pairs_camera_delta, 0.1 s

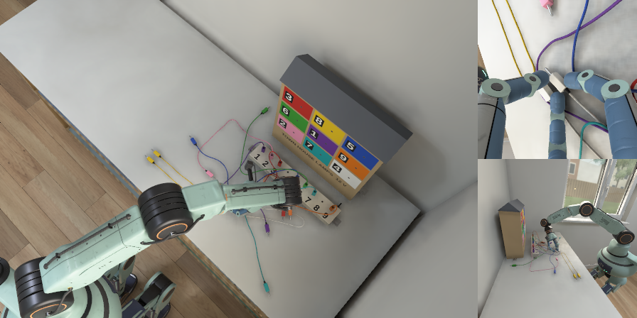R -29 123 1318, -62 15 77, 74 42 52, 20, tips 0 -19 147, 14 9 146, -15 9 146. Base. Camera 1284, 1 -38 -92

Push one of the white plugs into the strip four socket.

position x=-2 y=+0 z=+4 rotation rx=+0.0 ry=-0.3 rz=+0.1 grip=+14 thumb thumb_x=+0 thumb_y=+0 thumb_z=+0 index index_x=+10 index_y=+5 index_z=+4 middle middle_x=-8 middle_y=+6 middle_z=+3
